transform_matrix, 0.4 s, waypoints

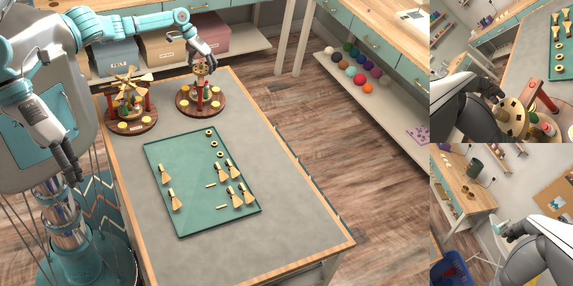R 440 -115 615, 0 0 -100, 100 -8 0, 96, tips 15 -12 123, 21 106 124, 4 106 125. L 63 722 189, 1 -2 -100, -96 -30 -1, 76, tips 15 -1 124, 24 -92 126, 6 -92 125. Base. Camera 966 -324 1208, -42 54 -73, 76 65 4
right matrix: 0.084 0.996 0.002 0.440 0.996 -0.084 -0.001 -0.115 -0.001 0.003 -1.000 0.615; gripper: 0.096; thumb: 0.015 -0.012 0.123; index: 0.021 0.106 0.124; middle: 0.004 0.106 0.125
left matrix: 0.296 -0.955 0.011 0.063 -0.955 -0.296 -0.017 0.722 0.019 -0.006 -1.000 0.189; gripper: 0.076; thumb: 0.015 -0.001 0.124; index: 0.024 -0.092 0.126; middle: 0.006 -0.092 0.125
base: 0.000 0.000 0.000

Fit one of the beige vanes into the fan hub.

right matrix: 0.084 0.996 0.002 0.440 0.996 -0.084 -0.001 -0.115 -0.001 0.002 -1.000 0.614
left matrix: 0.329 -0.944 0.011 0.096 -0.944 -0.329 -0.015 0.701 0.018 -0.006 -1.000 0.218; gripper: 0.075; thumb: 0.015 -0.003 0.124; index: 0.024 -0.090 0.126; middle: 0.006 -0.089 0.125
